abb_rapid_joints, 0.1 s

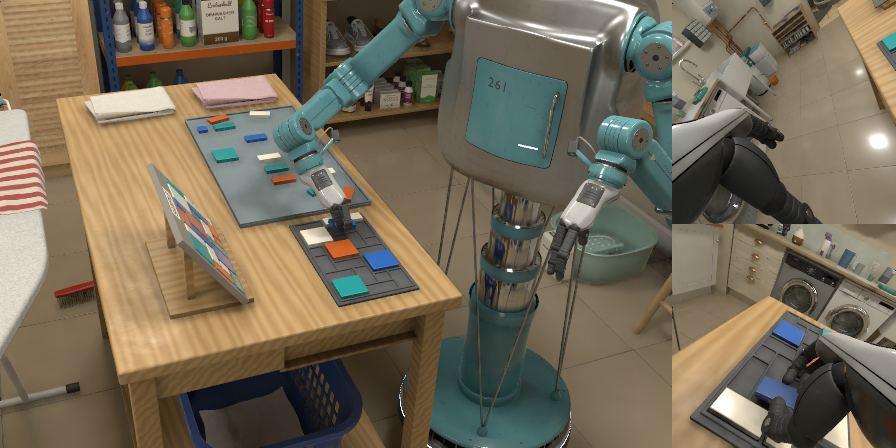R joints 15 40 -19 94 79 -76 -41, 377 -235 872, -27 16 -95, 50 86 0, 11, tips 18 28 107, 18 64 108, 6 44 66. L joints 5 28 -5 144 20 -104 26, 361 252 1006, -3 0 -100, -100 0 3, 96, tips 15 12 123, 21 -106 124, 4 -106 125. Torso joints 390. Base. Camera 1524 619 1782, -67 -51 -54, -62 78 3
T_ROB_R: MoveAbsJ [15.2,40.1,-18.8,94.3,79.2,-75.7,-40.8], vmax, fine, tool0;
T_ROB_R: g_MoveTo 10.7;
T_ROB_R: Set_thumb [18.0,28.4,106.6];
T_ROB_R: Set_index [17.9,64.0,108.2];
T_ROB_R: Set_middle [6.4,44.3,65.8];
T_ROB_L: MoveAbsJ [5.2,27.9,-5.0,144.0,20.4,-103.9,26.1], vmax, fine, tool0;
T_ROB_L: g_MoveTo 96.0;
T_ROB_L: Set_thumb [15.1,12.0,123.1];
T_ROB_L: Set_index [21.2,-105.7,124.2];
T_ROB_L: Set_middle [4.1,-106.2,125.3];
Set_torso [390.4];
Set_base [0.0,0.0,0.0];

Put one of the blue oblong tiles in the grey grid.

T_ROB_R: MoveAbsJ [16.2,39.1,-18.3,89.9,83.1,-77.5,-43.2], vmax, fine, tool0;
T_ROB_R: g_MoveTo 6.7;
T_ROB_R: Set_thumb [17.3,30.8,105.3];
T_ROB_R: Set_index [18.5,59.3,106.2];
T_ROB_R: Set_middle [6.4,44.3,65.6];
Set_base [-0.1,-0.2,0.0];
